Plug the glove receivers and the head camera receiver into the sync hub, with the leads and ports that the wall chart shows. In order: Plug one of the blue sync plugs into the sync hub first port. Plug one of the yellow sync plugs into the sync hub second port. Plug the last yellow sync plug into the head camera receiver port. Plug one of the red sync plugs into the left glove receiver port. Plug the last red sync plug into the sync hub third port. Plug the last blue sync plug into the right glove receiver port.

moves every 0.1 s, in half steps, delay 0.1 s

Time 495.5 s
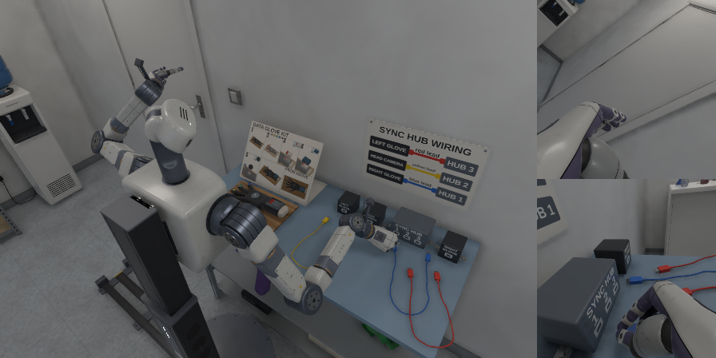C538 R603757463546574549573500432000t515542624i517552625m506544571r490540563l479540557e509737394 L396613581562497579577482439096t515512623i521394624m504394625r487393622l472396602e326665533

R475468459499500498500t500481500i499519500m500500503
R468472445497500497500i499518501l500500502
R475490451497500497500
R489510469499500498500r500500501e487498468
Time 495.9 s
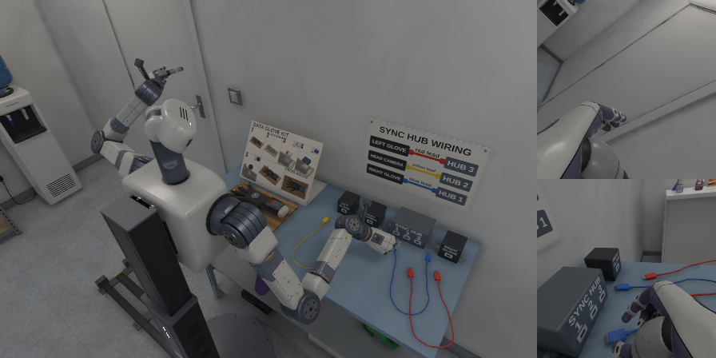C538 R597751455547574548573498432017t515525624i516569626m506544574r490540565l479539559e507738387 L396613581562497579577482439096t515512623i521394624m504394625r487393622l472396602e326665533

R497516487
hold
hold
hold
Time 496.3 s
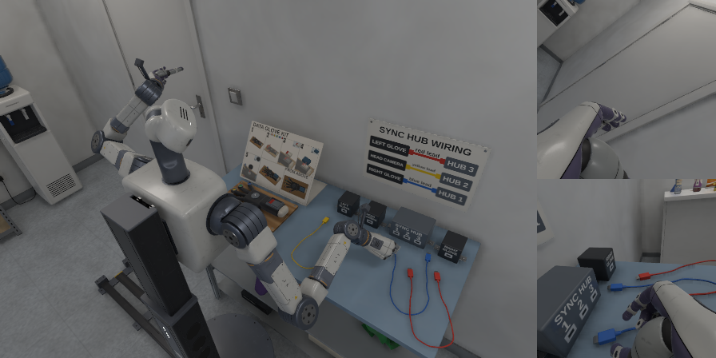C538 R597753452547574548573497432020t515522624i516571626m506544574r490540566l479539560e505738382 L397613581562497579577482439096t515512623i521394624m504394625r487393622l472396602e326665533

R508504500498488500500
R517510498498476500500
R521514497500468500500
R519514498500466500500
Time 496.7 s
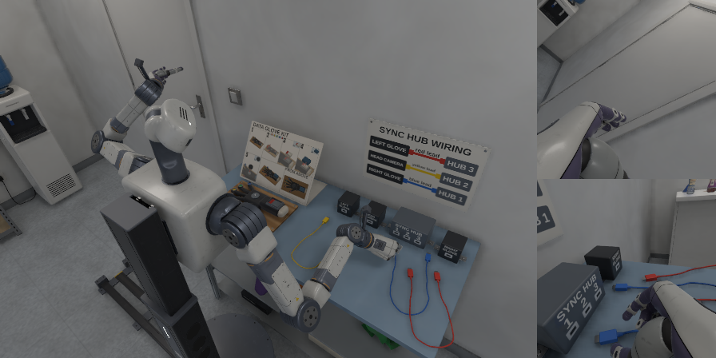C538 R599754452542574552580496440020t515522624i516571626m506544574r490540566l479539560e506736379 L396613581562497579577482439096t515512623i521394624m504394625r487393622l472396602e326665533

R516512502500466500500
R516512504500466500500e532464454
R515512506500466500500e535460457
R515514506500468500500e538460462
